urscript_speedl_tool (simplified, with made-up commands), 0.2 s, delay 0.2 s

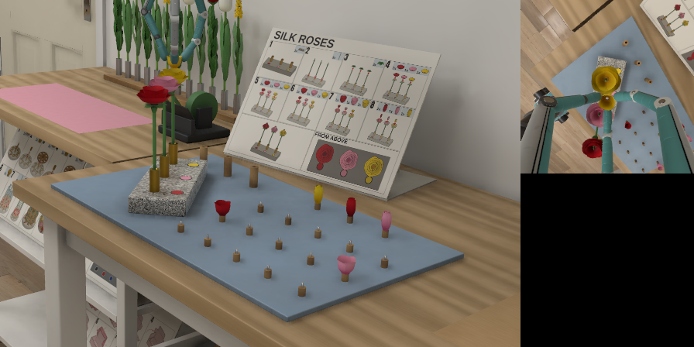R -144 261 1535, 0 100 0, 91 0 -43, 24, tips 0 -18 199, 16 9 199, -16 9 199. Base. Camera 515, 1 30 95, 100 -5 0

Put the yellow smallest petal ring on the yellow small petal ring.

speedl(in_tool([0.058, -0.040, 0.010, 0.00, 0.00, 0.00]), a=5)
rq_move(225)
set_thumb([0.000, 0.000, 0.000])
set_index([0.000, 0.000, 0.000])
set_middle([0.000, 0.000, 0.000])
set_base([0.000, 0.000, 0.00])
